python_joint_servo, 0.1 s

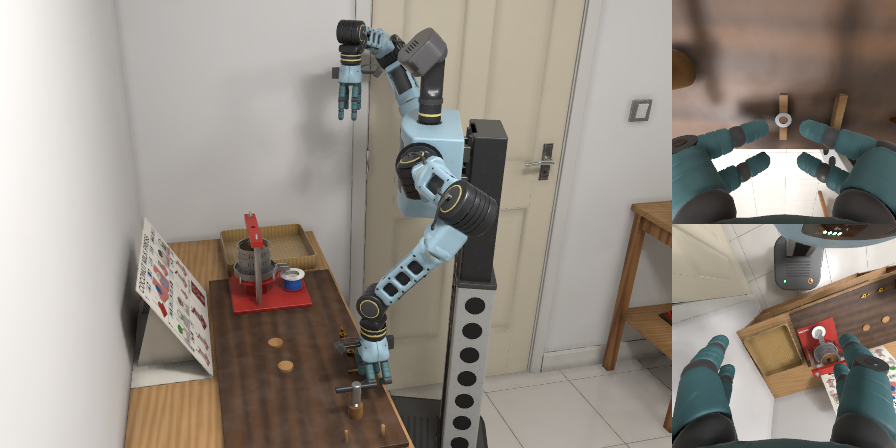R joints 152 43 -99 113 -35 104 163, 280 -130 526, 0 0 -100, 0 100 0, 112, tips 19 -66 131, 19 66 131, -19 66 131, -19 -66 131. L joints 66 116 -124 122 -116 39 -54, 153 467 20, 0 -1 -100, 35 -94 1, 26, tips 19 21 109, 19 -21 109, -19 -21 109, -19 21 109. Torso joints 774. Base. Camera 87 1698 967, 11 -91 -40, -99 -13 1
right.servo_j([2.645, 0.755, -1.724, 1.966, -0.616, 1.808, 2.842])
right.gripper.move(0.112)
right.move_thumb(0.019, -0.066, 0.131)
right.move_index(0.019, 0.066, 0.131)
right.move_middle(-0.019, 0.066, 0.131)
right.move_ring(-0.019, -0.066, 0.131)
left.servo_j([1.160, 2.021, -2.168, 2.129, -2.030, 0.673, -0.943])
left.gripper.move(0.026)
left.move_thumb(0.019, 0.021, 0.109)
left.move_index(0.019, -0.021, 0.109)
left.move_middle(-0.019, -0.021, 0.109)
left.move_ring(-0.019, 0.021, 0.109)
torso.move(0.774)
base.move(0.000, 0.000, 0.000)

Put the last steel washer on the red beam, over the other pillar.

left.servo_j([1.163, 1.992, -2.194, 2.107, -2.050, 0.650, -0.915])
left.move_index(0.019, -0.022, 0.109)
